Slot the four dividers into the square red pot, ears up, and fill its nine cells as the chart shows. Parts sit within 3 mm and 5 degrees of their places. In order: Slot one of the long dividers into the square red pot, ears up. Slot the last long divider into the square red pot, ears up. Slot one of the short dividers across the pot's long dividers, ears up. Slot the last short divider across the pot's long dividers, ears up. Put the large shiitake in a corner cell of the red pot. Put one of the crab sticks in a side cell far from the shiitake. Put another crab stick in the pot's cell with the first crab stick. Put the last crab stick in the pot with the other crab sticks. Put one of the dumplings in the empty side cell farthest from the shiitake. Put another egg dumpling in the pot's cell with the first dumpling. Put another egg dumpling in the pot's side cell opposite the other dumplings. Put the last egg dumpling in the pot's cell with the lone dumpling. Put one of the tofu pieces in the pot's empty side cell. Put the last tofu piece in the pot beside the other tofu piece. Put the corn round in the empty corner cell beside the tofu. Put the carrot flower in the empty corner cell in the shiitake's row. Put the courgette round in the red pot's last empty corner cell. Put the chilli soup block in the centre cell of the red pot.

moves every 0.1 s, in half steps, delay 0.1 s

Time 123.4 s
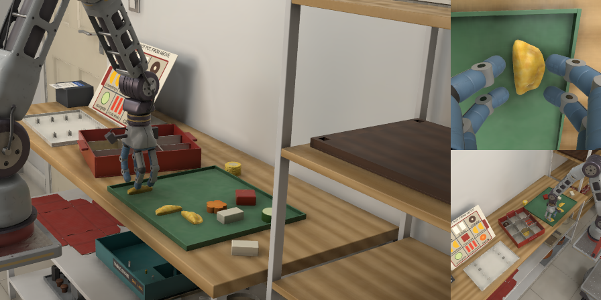C518 R449652650500600499444500583039t518473647i518527647m482527647r482473647e415511611

R500522500
R498512501
hold
R500502500
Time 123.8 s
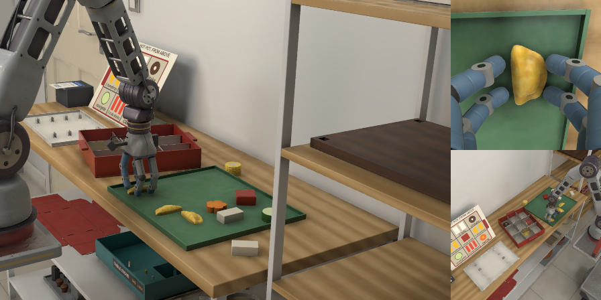C518 R449656650500600500444500583038t518473647i518527646m482526646r482473647e416512613

hold
Rt500503499i500499500m500499500r500502500
Rt500506499i500495500m500495500r500505500
R500504500t500509500i500492500m500492500r500508500
Rt500510500i500489500m500489500r500511500
Rt500502499i500497499m500497499r500504499
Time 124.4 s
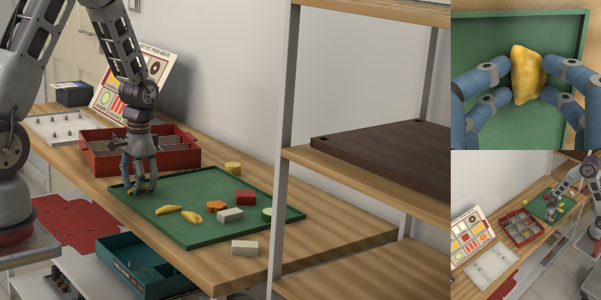C518 R449656650500600500444500583026t518480647i518522646m482521646r482478646e416512613

Rt500501499i500496499m500497499r500503499
hold
Rt500502499
Ri500497499
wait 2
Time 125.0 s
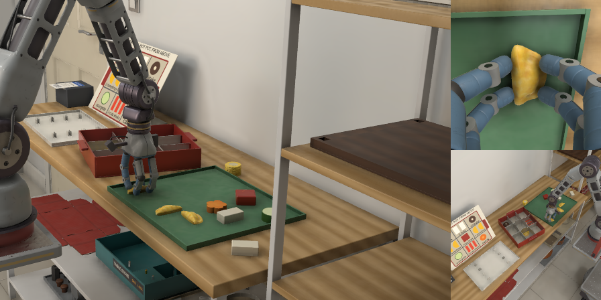C518 R449656650500600500444500583025t518480646i518521646m482520646r482479646e417512613

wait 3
R500502500
R500494500
R499484498
R500458500
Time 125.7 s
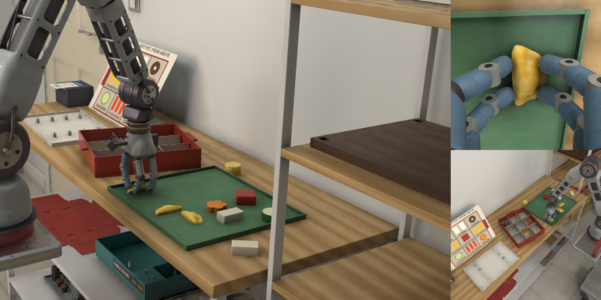C518 R449655650500600500444500583024t518481646i518521646m482520646r482480646e416512613

R499436504500498500500
R487426522500486500500
R475436546500470500500
R459460575500452500500
